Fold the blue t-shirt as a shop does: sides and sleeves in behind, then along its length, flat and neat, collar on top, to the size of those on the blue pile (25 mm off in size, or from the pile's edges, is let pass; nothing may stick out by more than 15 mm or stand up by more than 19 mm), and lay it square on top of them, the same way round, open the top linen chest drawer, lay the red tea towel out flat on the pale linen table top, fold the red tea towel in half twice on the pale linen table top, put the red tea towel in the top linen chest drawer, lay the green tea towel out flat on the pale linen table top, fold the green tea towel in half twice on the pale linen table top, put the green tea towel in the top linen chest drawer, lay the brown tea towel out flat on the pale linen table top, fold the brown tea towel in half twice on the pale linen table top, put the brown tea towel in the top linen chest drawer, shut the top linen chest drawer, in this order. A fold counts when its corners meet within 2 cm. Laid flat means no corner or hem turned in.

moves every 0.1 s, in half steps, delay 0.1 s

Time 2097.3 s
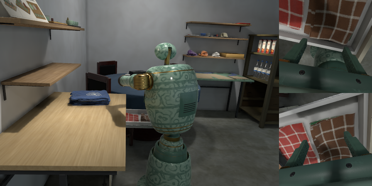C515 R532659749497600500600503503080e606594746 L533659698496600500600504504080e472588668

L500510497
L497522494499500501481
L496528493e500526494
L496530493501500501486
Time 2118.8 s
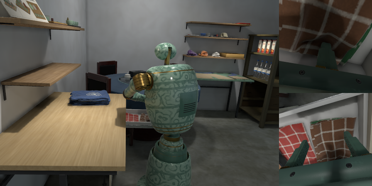C515 R532659749497600500600503503080e606594746 L539693695493600500600507503000e483613662

L503502500
L506502503
L509502503
L509502503
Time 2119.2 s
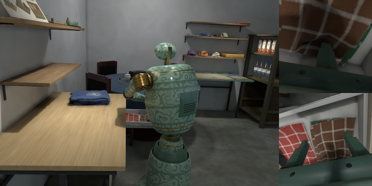C515 R532659749497600500600503503080e606594746 L539693696493600500600507503000e484613663

L509502503
L509502503
L510502504
L510502504
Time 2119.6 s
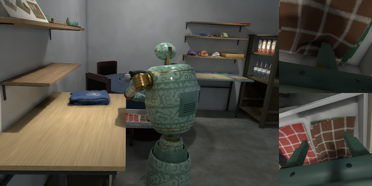C515 R532659749497600500600503503080e606594746 L541693696493600500600507503000e486614663

L509502503
L509502503
L509502503
L509502503
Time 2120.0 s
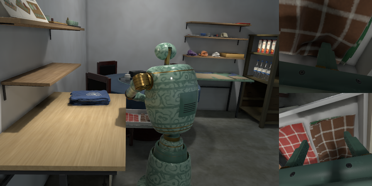C515 R532659749497600500600503503080e606594746 L543693697493600500600507503000e487614663

hold
L503502500
hold
hold
L501492499
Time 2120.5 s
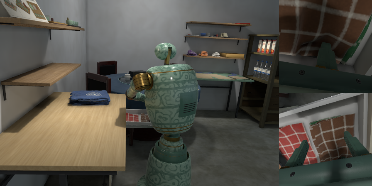C515 R532659749497600500600503503080e606594746 L543693697493600500600507503000e488614664

L501482499
L500476500
L500474500
L501474499
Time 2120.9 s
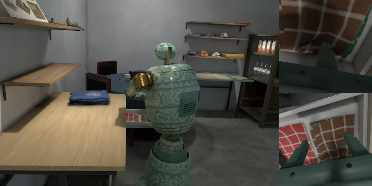C515 R532659749497600500600503503080e606594746 L543689697493600500600507503000e487611665

L499472499
L496470499
L491468497
L486466495
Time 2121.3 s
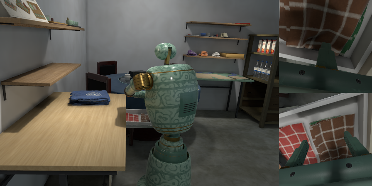C515 R532659749497600500600503503080e606594746 L542682697493600500600507503000e484608666

L479464496
L473462494
L472464495
L482478496
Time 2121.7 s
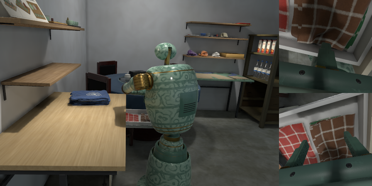C515 R532659749497600500600503503080e606594746 L537675696493600501600507503000e478602666

L493492499
hold
hold
L493506493500500500512
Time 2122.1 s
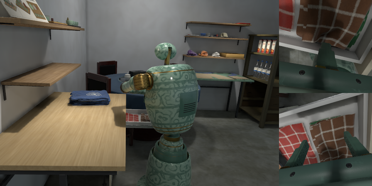C515 R532659749497600500600503503080e606594746 L536674696493600500600507503000e477602666

L484512491500500497523
L481516491
L483518492500500497512
L488520492500500497500
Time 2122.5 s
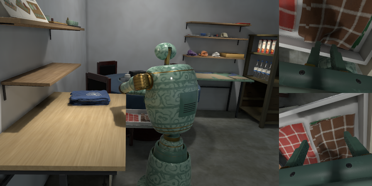C515 R532659749497600500600503503080e606594746 L533677694494600500600505503035e473604663

L490520493501500496511
L493522496501500496500
L494526497
L499530499500500497500e501528487
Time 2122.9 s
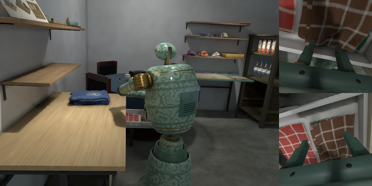C515 R532659749497600500600503503080e606594746 L531682693497600500600503503046e471607660

L499534499
L499534499
L500532500
L500524500
